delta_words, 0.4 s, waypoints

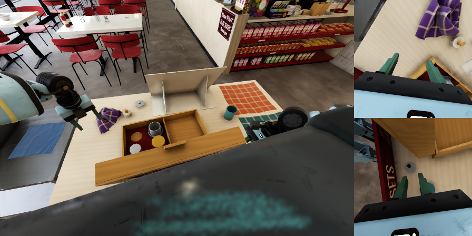R 268 503 230, -47 87 -11, -24 0 97, 28. L -394 468 347, -1 100 1, 73 0 68, 73. Base. Head -17 52. Camera 622, 0 78 62, 100 0 0

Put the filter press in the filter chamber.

R left 16 down 26 near 14 tipnear 1 tipleft 1 L right 0 B500500500 E499500
